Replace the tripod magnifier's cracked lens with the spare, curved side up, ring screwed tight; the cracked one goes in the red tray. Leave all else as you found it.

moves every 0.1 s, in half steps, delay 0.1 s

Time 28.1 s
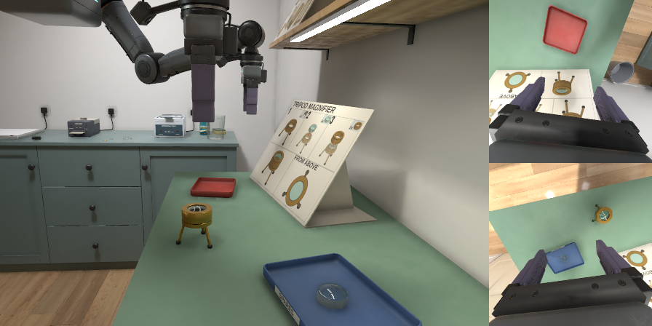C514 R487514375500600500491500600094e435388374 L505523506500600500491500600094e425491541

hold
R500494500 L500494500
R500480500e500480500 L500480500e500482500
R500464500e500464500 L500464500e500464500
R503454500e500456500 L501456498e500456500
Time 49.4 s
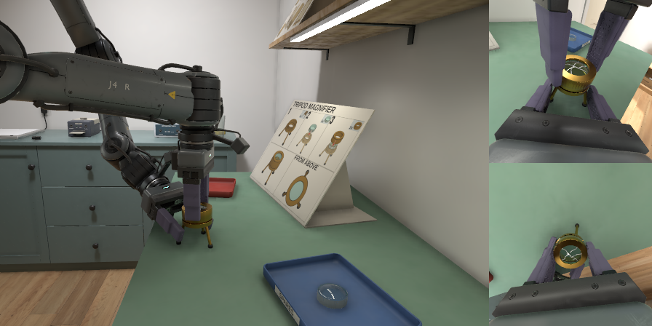C514 R479565409500600499509499400059e429497346 L479574408569537438433500426065e401489489

R500500500500394500500e517498495
R500500500500394500500e504500495
R500500500500394500500e500502497
R500500500502396501500e505500497
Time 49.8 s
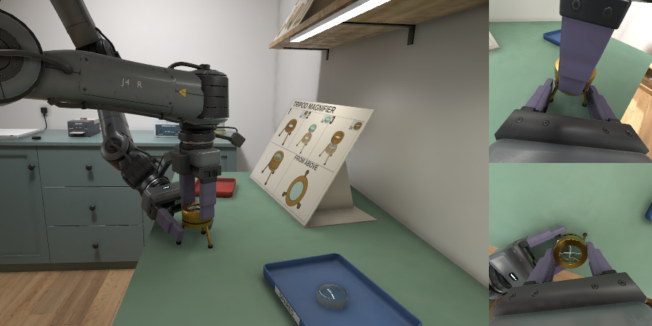C514 R479565409500600499579500438059e431497346 L479574408569537437433500426065e401489489

R500500500502400501500e523498493
R500500500501410498510
R500500500500446500509e526496490
R500500500500480500500
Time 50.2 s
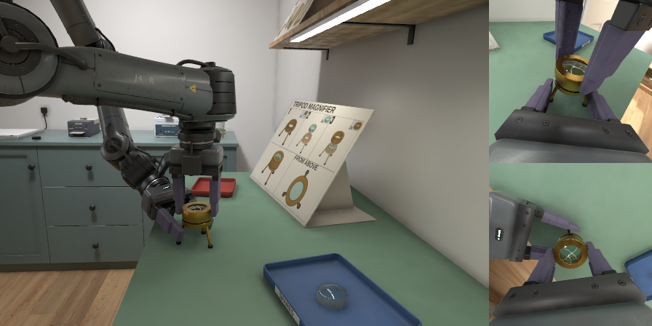C514 R479565409500600500600500493059e436496345 L479574408569536437433500426065e401489489

hold
R501500498500508500500
R500500500500542500500
R497500500500578500500
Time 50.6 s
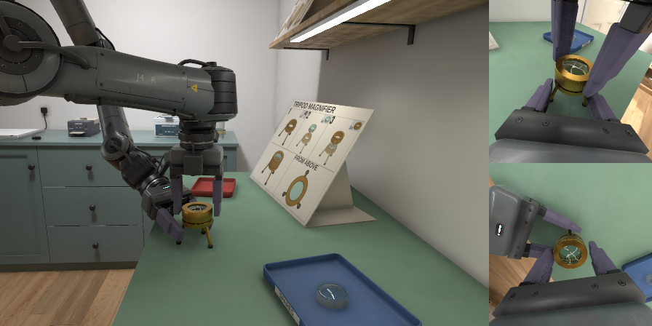C514 R479565409500600500600500491068e437496345 L479574408569536437433500426065e401489489

R498500499500598500500
R498500499500604500500
R500500500500606500500
R498500499498606499500
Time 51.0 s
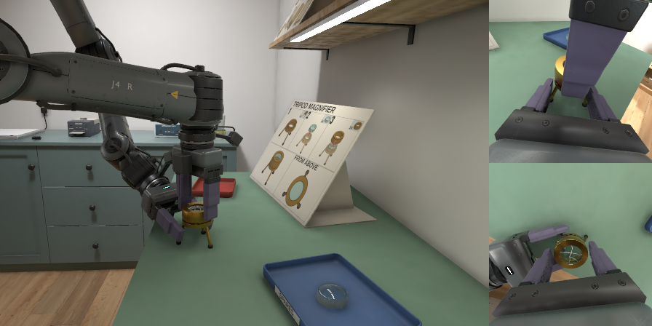C514 R479565409499600500567501426068e428497347 L479574408569536437433500426065e401489489

R500500500500604497500
R500500500501604498500
R500500500500604500500
R499500502500604500500
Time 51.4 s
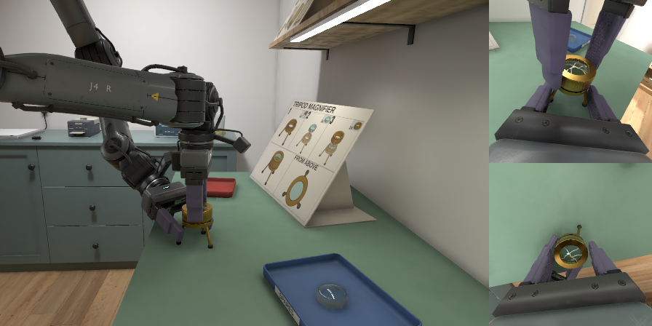C514 R479565409500600500491500400068e421498345 L479574408569536437433500426065e401489489

R500500500498606499500
R500500497498606499500
R500500500500604500500
R500500500500604500500
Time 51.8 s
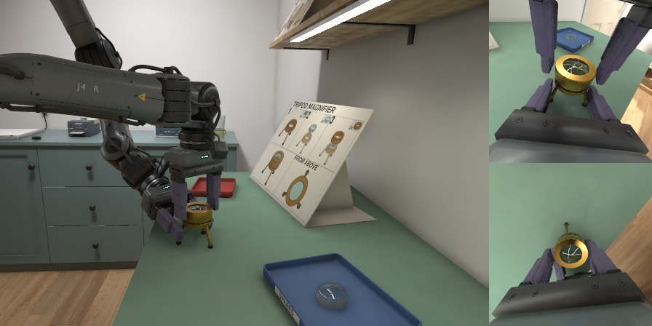C514 R479565409500600500422500438068e417498345 L479574408569536437433500426065e401489489

R500500500498604499500
R498500499498604499500
R501500498500606500500
R500502500500606500500
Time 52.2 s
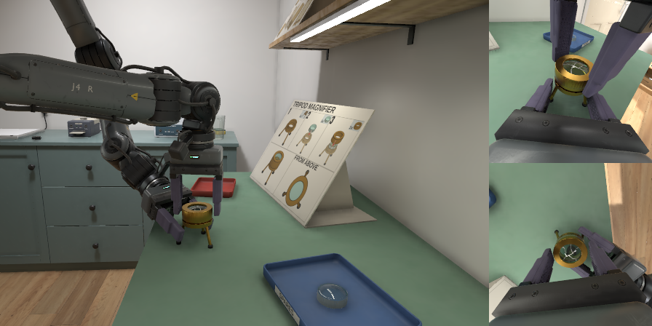C514 R479565409500600500401500514068e416498345 L479574408569536437433500426065e401489489

R500502500500604500500
R501500498500604500500
R501500498500604500500e505500519
R500500500498604499500
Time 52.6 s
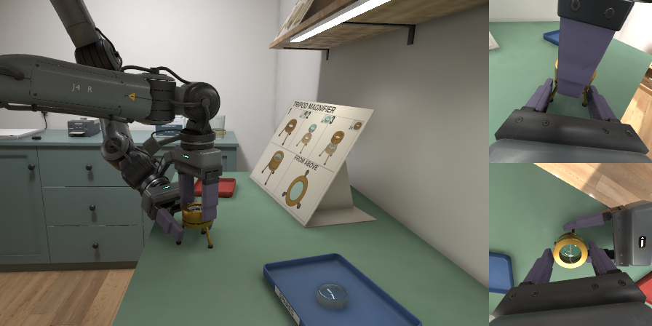C514 R479565409500600500442499581068e415498347 L479574408569536437433500426065e401489489

R500500500498606499500
R500500497500606500500
R498500499500604500500
R498500499499604502500
